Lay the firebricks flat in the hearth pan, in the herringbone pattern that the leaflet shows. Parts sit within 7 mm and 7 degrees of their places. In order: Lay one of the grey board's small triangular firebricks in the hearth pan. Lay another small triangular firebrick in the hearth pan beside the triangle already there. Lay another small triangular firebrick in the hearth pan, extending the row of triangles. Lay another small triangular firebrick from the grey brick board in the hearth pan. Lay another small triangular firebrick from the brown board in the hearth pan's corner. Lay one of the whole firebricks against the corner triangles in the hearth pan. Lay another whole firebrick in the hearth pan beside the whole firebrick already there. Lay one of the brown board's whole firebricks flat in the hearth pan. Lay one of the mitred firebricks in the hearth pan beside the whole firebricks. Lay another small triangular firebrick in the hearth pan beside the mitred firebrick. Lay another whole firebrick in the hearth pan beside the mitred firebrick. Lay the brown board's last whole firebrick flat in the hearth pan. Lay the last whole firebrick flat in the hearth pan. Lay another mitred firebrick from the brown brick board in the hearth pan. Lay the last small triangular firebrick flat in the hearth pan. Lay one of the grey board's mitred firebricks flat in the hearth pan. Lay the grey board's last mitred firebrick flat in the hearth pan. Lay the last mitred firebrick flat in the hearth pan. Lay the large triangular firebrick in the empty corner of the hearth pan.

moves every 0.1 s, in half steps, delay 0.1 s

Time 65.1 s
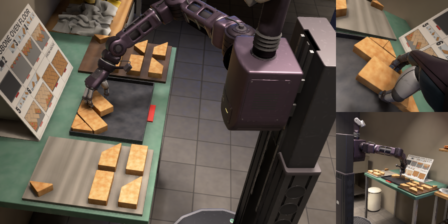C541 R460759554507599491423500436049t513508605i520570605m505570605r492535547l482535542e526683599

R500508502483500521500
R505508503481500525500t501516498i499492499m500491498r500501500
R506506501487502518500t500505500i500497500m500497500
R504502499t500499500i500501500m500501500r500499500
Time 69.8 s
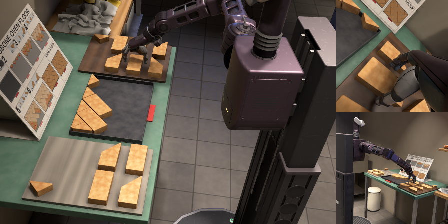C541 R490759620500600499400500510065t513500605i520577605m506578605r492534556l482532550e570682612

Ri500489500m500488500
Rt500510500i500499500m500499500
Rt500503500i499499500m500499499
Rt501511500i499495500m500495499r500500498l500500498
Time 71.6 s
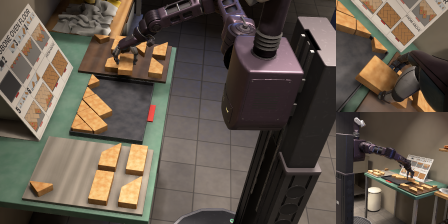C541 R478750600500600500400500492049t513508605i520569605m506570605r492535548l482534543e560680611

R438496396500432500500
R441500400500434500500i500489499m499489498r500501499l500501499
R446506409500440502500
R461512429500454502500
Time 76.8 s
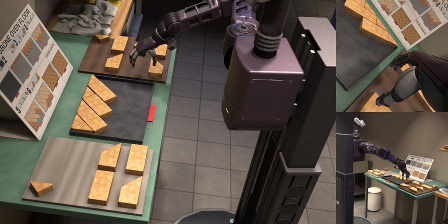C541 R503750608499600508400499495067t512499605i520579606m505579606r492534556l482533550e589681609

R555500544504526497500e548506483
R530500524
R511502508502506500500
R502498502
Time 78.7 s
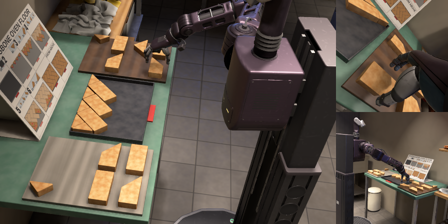C541 R511756615501599510400500510067t512499605i520579606m505579606r492534556l482533550e594683608

R499532496
R499524496t500505500i500495500m500494500
R500512498t500511500i500489500m500488500
Ri500489500m500488500
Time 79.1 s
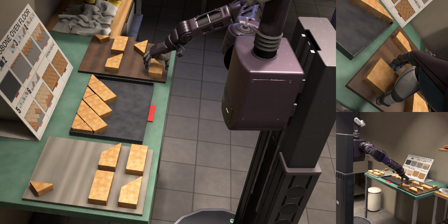C541 R511760615501599510400500510057t512504605i520574606m505573606r492534556l482533550e592685608

Rt500510500i500490500m500497500
Rt500502500i499500500m500499499r500500499
Rt501509500i499498500m500496499r500500498l500500498
Rt501516498i499494499m500492498r500500497
Rt501517498i499492499m500491498l501500498
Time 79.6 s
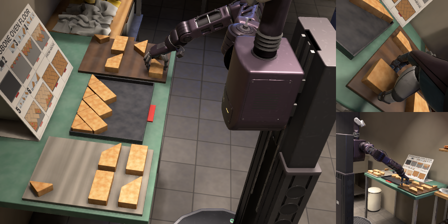C541 R511760615501599510400500510050t513508605i520570606m506571605r492534554l482533549e592685608

R500496498t501518498i499490499m499489498r500500498l501500498
R500484498498500500500t501518498r500500498
R497468496r499500498l500500498
R495448495494498501500r499500498l500500498e510478499
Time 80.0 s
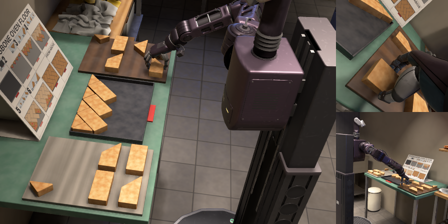C541 R511758615501600510400500510050t513508605i520570605m505570605r492534551l483533546e593683608

R489438492490494501500e506478499
R469452482488484500500r500500498l500500498
R443474470490472499500
R410494453496456501500
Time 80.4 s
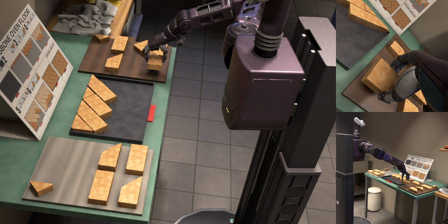C541 R506750612501600503400501501050t513508605i520570605m505570605r492534549l482533544e590679609

R388498438502444502500t500519497r500501498l500501499
R376498429506438501500
R376498427508436503500
R383502430509440505500
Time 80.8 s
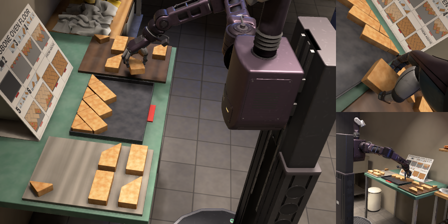C541 R485750601499600505407501464050t512508604i520570605m505570605r492535547l482534543e567679612

R394508437507444505500
R420512451505458503500
R449514467505472503500
R477510483
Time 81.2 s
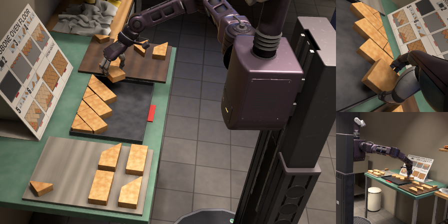C541 R468753591495600507421501438050t512508604i520570605m505570605r492535547l482534543e547680609

hold
R502498498
hold
Rt499519498r500501499l500501500
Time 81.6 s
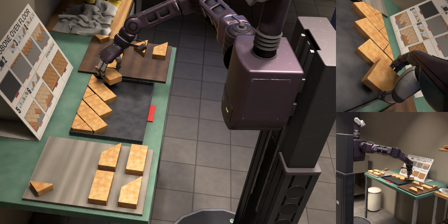C541 R467753590494599508422500437050t512508604i520570605m505570605r492535547l482534543e546680608

R502498498500498500500
R502500498
R500514498502498500500
R499528496504498501500
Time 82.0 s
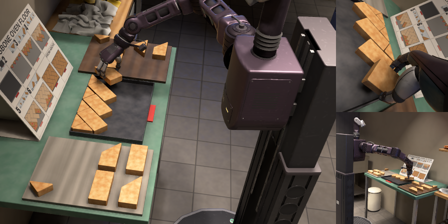C541 R467754590494599508423501436050t511508604i520569605m505570605r492535547l481535543e545680608

R499528496
R500518498500500502500t502519498i500491499r500501500
R496508501495500507500
R494508503490500514500
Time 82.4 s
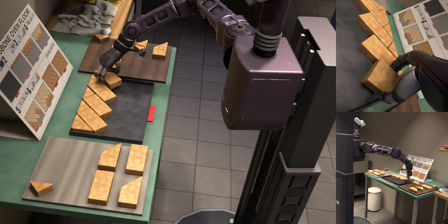C541 R467759590492599508423499436050t511507604i520569605m505570605r492536547l482535543e544682608

R496508503483500521500
R501510504481500523500t501514499i500494500m500492499
R503506504487500518500t500505500i500498500m500498500
R502500500t499499500i500501500m500501500
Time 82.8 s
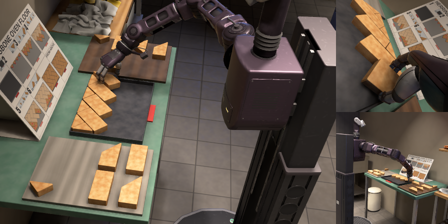C541 R466761591480598498424483437051t512507604i520570605m505570605r492536547l482535543e546685608

Rt499497500i500503500m500503500
Rt499496500i500505500m500505500
Rt501496500i500506500m500506500r500498502l500500501
Rt501498500i500504500m500504500r500497503l501498504
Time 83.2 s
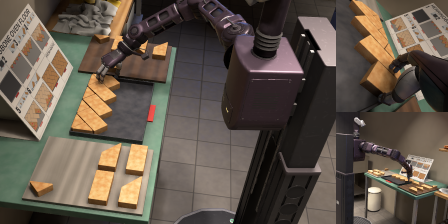C541 R466760591479598497425482437059t511503605i520575605m505575606r492536547l481535543e546685608

Rt502499500r500499503l500499503
Rr500500506
Rr500500505l501499502
Rl501499503
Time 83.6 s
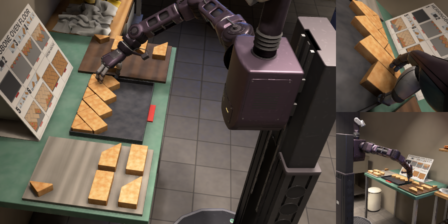C541 R466760591479598497425482437061t512503605i520576605m505576605r492534554l482533547e546685608

Rr500500502
hold
Rt502498500l500500501
R500492498
R500478498500500498500
R497460490501502492500t500499500
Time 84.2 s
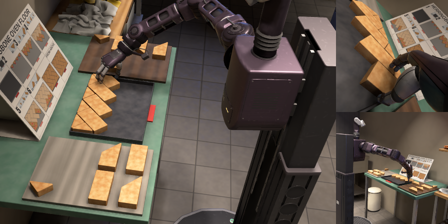C541 R466760591479598497425482437062t514502605i520576605m505576605r492534556l482533550e547685608

R493444477501506482500t499501500
R481450454500514474500t499503500i500499500m500499500
R469468426500524470500t499509500i499496500m500496499r500500498l500500499e452478487
R459488401498534474500t500504500i499498500m500498500r499500500l500500501e432478478
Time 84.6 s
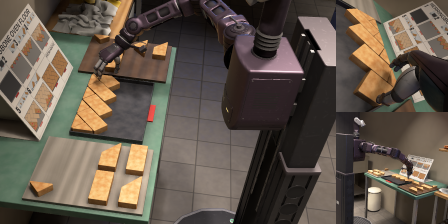C541 R463751584493600498418494443058t513505605i520575605m505575605r492534555l482533550e543681607

R455496387497538482500t500499500i499500500m501500500l500500501
R458498381497542490500i500501500m500501500r500500501
R458498377495544497500m500501500
R455496373496544501500
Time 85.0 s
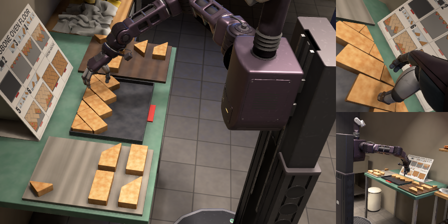C541 R457751565502600498408501462057t513505605i519575605m505575605r491534556l482533550e529677601

R453498374494544501500t500499500
R453498372494546501500
R455498371496546501500
R455498371496546501500
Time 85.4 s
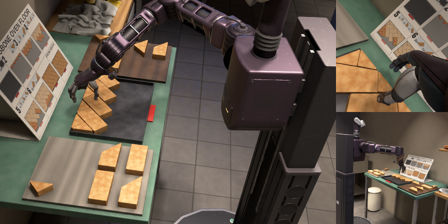C541 R448751542501600494401500489059t513504605i520575605m505575605r492534556l482533550e514681589

R455498373496544501500
R457500375496544503500
R457498375496544503500e431510375
R457498375496542503500e439506363
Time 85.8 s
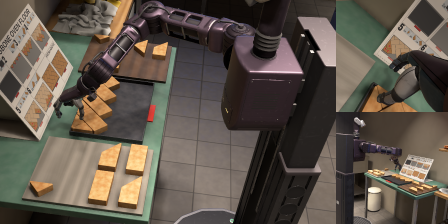C541 R440751518499600492402500518059t513504605i520575605m505575605r492534556l482533550e499686567

R458496383496540503500e454506365
R467498400498534502500
R477498429498526502500
R488498457498514502500
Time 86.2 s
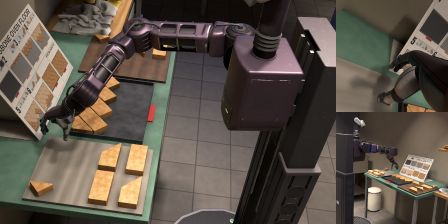C541 R433751497496599491409500541059t513504605i520575605m505575605r492534556l482533550e493688544

hold
hold
hold
hold
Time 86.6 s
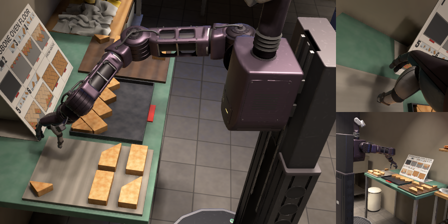C541 R432751494495599490411500545059t513504605i520575605m505575605r492534556l482533550e493688542

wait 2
R504498499
hold
R504498499
hold
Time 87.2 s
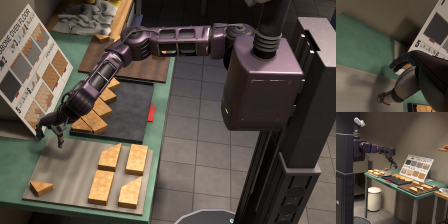C541 R432751494495599490411500545059t513504605i520575605m505575605r492534556l482533550e493688542

hold
B500503499
B498513498
B496528495
B495543492
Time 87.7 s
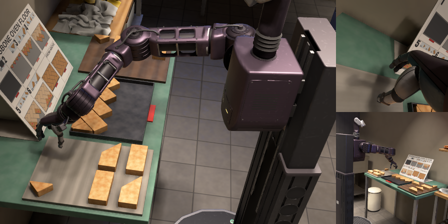C541 R432751493495599490411500545059t513504605i520575605m505575605r492534556l482533550e494688538

B494554490
B493560489
B493559489
B494555490
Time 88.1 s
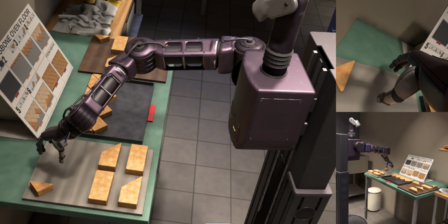C541 R437751474495599490412500547059t513504605i520575605m505575605r492534556l482533550e500688518

B494546492
B496533494
B498517497
hold
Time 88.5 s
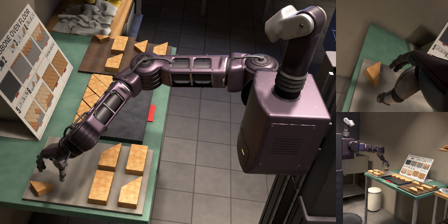C541 R440750460494599491413500549059t513504605i520575605m505575605r492534556l482533550e503688505

hold
hold
hold
hold
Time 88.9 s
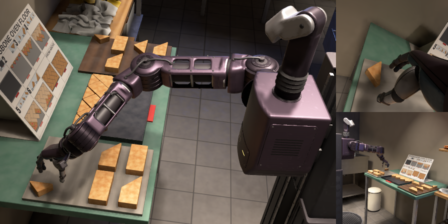C541 R439751461495599490413500549059t513504605i520575605m505575605r492534556l482533550e503688505

hold
hold
R493500497498500500500
R483500492498500502500
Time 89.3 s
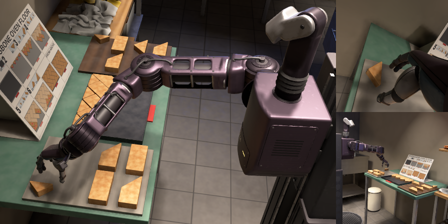C541 R439751461494599490413500549059t513504605i520575605m505575605r492534556l482533550e503688505

R463500485
R453498481500500500500
R455498482502500498500
R468498487
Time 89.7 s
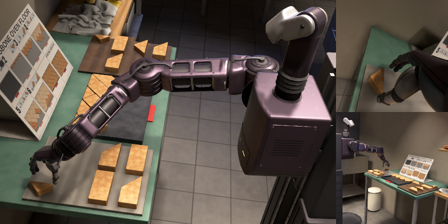C541 R432751458495599490413500549059t513504605i520575605m505575605r492534556l482533550e502690497

R485498492502500500500
R495498497
hold
hold
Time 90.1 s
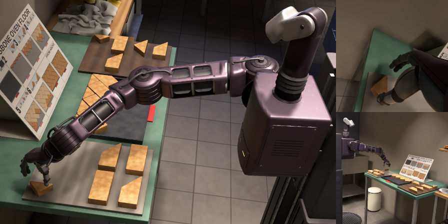C541 R429751457495599490413501550059t513504605i520575605m505575605r492534556l482533550e502690493

R502526502502500502500
R503550504
R502558502
R502542500t500505500i500495500m500494500
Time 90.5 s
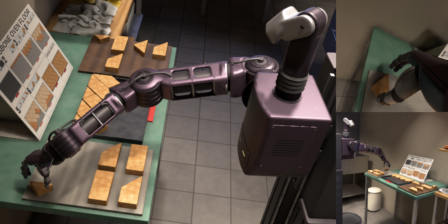C541 R429757458495599491413500550059t513504605i520575605m505575605r492534556l482533550e503695491

Rt500511500i500489500m500488500
R502506500t500511500i500489500m500488500
Rt500510500i500490500m500490500
Rt500502500i500500499m500500499l500500499
